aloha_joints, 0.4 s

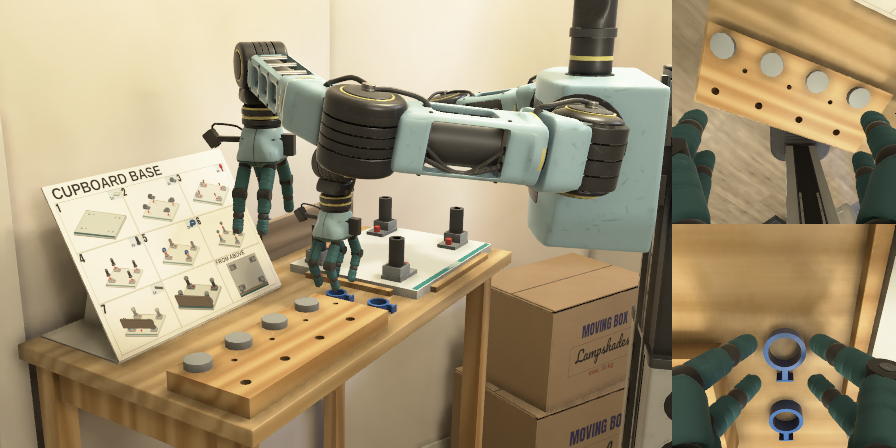R joints 77 42 -93 99 -101 80 -12, 471 -162 12, 0 0 -100, -34 -94 0, 38, tips 19 -28 131, 19 27 131, -19 28 131, -19 -27 131. L joints 97 31 -85 86 -84 100 -35, 513 123 208, 0 0 -100, 0 -100 0, 112, tips 19 66 131, 19 -66 131, -19 -66 131, -19 66 131. Torso joints 736. Base. Camera 147 1212 512, 22 -94 -27, -97 -23 0
[1.698, 0.543, -1.476, 1.496, -1.474, 1.738, -0.604, 1.00, 0.019, 0.066, 0.131, 0.019, -0.066, 0.131, -0.019, -0.066, 0.131, -0.019, 0.066, 0.131, 1.351, 0.741, -1.625, 1.731, -1.769, 1.396, -0.212, 0.34, 0.019, -0.028, 0.131, 0.019, 0.027, 0.131, -0.019, 0.028, 0.131, -0.019, -0.027, 0.131, 0.736, 0.000, 0.000, 0.000]

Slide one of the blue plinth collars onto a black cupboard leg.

[1.698, 0.542, -1.476, 1.496, -1.474, 1.738, -0.604, 1.00, 0.019, 0.066, 0.131, 0.019, -0.066, 0.131, -0.019, -0.066, 0.131, -0.019, 0.066, 0.131, 1.349, 0.744, -1.626, 1.730, -1.770, 1.394, -0.216, 0.34, 0.019, -0.027, 0.131, 0.019, 0.028, 0.131, -0.019, 0.027, 0.131, -0.019, -0.027, 0.131, 0.736, 0.000, 0.000, 0.000]
